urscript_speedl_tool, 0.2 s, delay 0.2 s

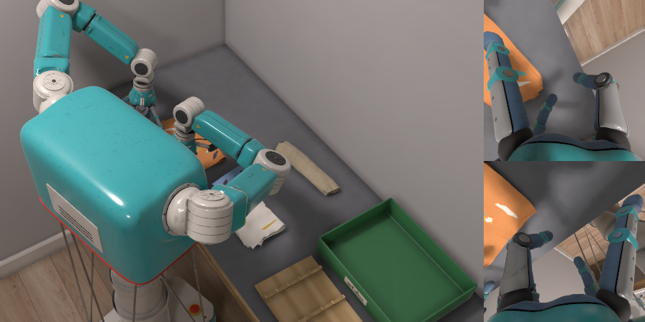R -166 1399 1174, -20 97 -13, -76 -23 -61, 50, tips 0 -32 123, 93 0 111, 0 31 123, -92 0 112. L -300 1410 1384, -13 98 -15, -62 -20 -76, 39, tips 0 26 123, 95 0 110, 0 -26 123, -95 0 109. Base. Camera 1484, 1 76 65, 100 -2 0

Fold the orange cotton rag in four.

speedl(in_tool([0.112, -0.055, -0.075, 0.16, -0.14, 0.07]), a=5) # right
rq_move(153) # right
set_thumb([0.000, 0.000, 0.000]) # right
set_index([0.000, 0.000, 0.000]) # right
set_middle([0.000, 0.000, 0.000]) # right
set_ring([0.000, 0.000, 0.000]) # right
speedl(in_tool([0.014, -0.065, -0.023, 0.11, 0.12, -0.63]), a=5) # left
rq_move(171) # left
set_thumb([0.000, 0.000, 0.000]) # left
set_index([0.000, 0.000, 0.000]) # left
set_middle([0.000, 0.000, 0.000]) # left
set_ring([0.000, 0.000, 0.000]) # left
set_base([0.000, 0.000, 0.00])
